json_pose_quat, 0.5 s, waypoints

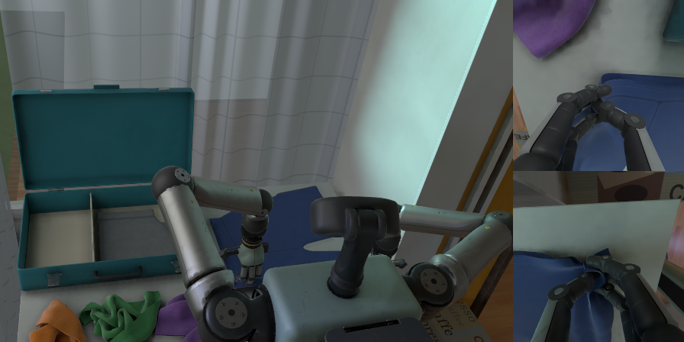R 384 -352 19, -4 0 -100, -100 -2 4, 0, tips 0 -6 144, 23 -7 141, 0 11 147, -23 -5 142. L 468 47 71, 0 -1 -100, 100 1 0, 0, tips 0 -2 140, 23 8 140, 0 -16 149, -23 8 141. Base. Camera -599 484 1320, 75 -29 -59, -27 -95 13
{"right": {"position": [0.384, -0.352, 0.019], "rotation": [0.014, 0.713, -0.701, -0.012], "gripper": 0.000, "thumb": [0.000, -0.006, 0.144], "index": [0.023, -0.007, 0.141], "middle": [0.000, 0.011, 0.147], "ring": [-0.023, -0.005, 0.142]}, "left": {"position": [0.468, 0.047, 0.071], "rotation": [0.004, 0.702, 0.712, -0.006], "gripper": 0.000, "thumb": [0.000, -0.002, 0.140], "index": [0.023, 0.008, 0.140], "middle": [0.000, -0.016, 0.149], "ring": [-0.023, 0.008, 0.141]}, "base": [0.000, 0.000, 0.000]}

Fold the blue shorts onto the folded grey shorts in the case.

{"right": {"position": [0.390, -0.352, 0.053], "rotation": [0.011, 0.710, -0.704, -0.008], "thumb": [0.000, 0.019, 0.128], "index": [0.023, -0.010, 0.140], "middle": [0.000, -0.009, 0.139], "ring": [-0.023, -0.011, 0.139]}, "left": {"position": [0.472, 0.047, 0.081], "thumb": [0.000, -0.017, 0.130], "middle": [0.000, 0.009, 0.139], "ring": [-0.023, 0.009, 0.141]}, "base": [0.000, 0.000, -0.001]}
